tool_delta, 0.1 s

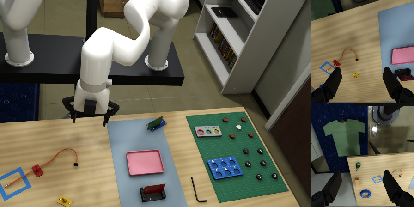R -476 654 761, 0 100 0, 99 0 17, 89. L -70 768 624, -3 100 -6, 100 3 2, 89. Camera 1733, 13 72 68, 98 -18 0

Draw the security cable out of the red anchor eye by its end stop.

R500500500500500500500 L462482540501497505500
